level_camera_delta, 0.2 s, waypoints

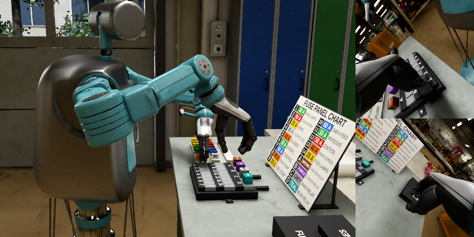R 144 313 967, 0 100 0, 100 0 7, 27, tips 15 26 124, 21 68 126, 4 68 125. L 95 478 1384, 0 100 -9, -6 9 99, 4, tips 15 -38 124, 21 -56 126, 4 -57 125. Base. Camera 559, 0 24 97, 100 -1 0

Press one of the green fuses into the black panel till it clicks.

R500500500500501500500t500500500i500500500m500500500 L500505500500500500496t503476489i499516492m500508496 B500500500
